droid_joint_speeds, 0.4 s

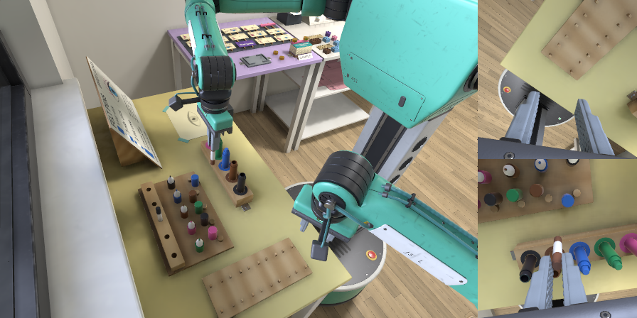R joints 82 40 -92 110 81 -85 75, 533 -150 191, 1 0 -100, -8 -100 0, 11. L joints 56 44 -59 115 81 -105 91, 477 189 201, -17 -8 -98, 43 -90 0, 40. Torso joints 662. Base. Camera 812 344 733, -41 -55 -72, -85 53 8

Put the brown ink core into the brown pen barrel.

[-0.01, 0.00, 0.03, 0.34, -0.02, -0.08, 0.34, 0.92, 0.00, 0.00, 0.00, 0.00, 0.00, 0.00, 0.00, 0.64, 0.000, 0.000, 0.000, 0.000]
